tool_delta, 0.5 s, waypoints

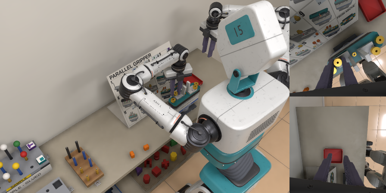R 338 1010 1243, -1 100 -1, 54 0 -84, 35. L 152 1067 999, 0 100 1, 97 0 26, 24. Base. Camera 2070, 0 74 67, 100 0 0

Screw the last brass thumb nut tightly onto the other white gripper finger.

R500500500 L500500499500500636476 B500500500
